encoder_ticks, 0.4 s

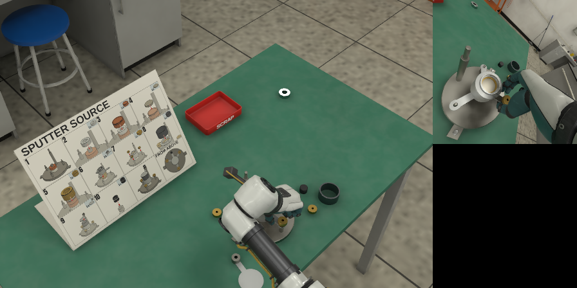R joints 27 13 77 -26 -98 79, 488 -436 67, 0 0 -100, 0 -100 0, 27, tips 15 25 124, 24 65 125, 6 70 125, -10 40 66, -21 39 59. Torso joints 392. Base. Camera 38 185 1166, 49 -46 -74, -68 -73 -1
2353,2199,2921,1758,928,2950,27,15,25,124,24,65,125,6,70,125,-10,40,66,-21,39,59,392,0,0,2048

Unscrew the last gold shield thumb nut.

2286,2242,3011,1804,903,2950,28,15,26,124,24,68,125,6,68,125,-10,40,66,-21,39,59,392,0,0,2048
